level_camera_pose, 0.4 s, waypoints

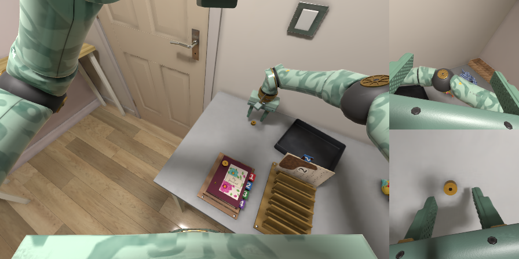R 281 545 471, -2 100 0, -91 -2 42, 50. L 117 20 225, 99 7 15, 17 -23 -96, 110. Base. Head 0 54. Camera 595, 0 81 59, 100 0 0
R570636368498600500409498542050 L529505306599507515517477404110 B500500500 E500500

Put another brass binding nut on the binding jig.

R571642367498600500409498542050
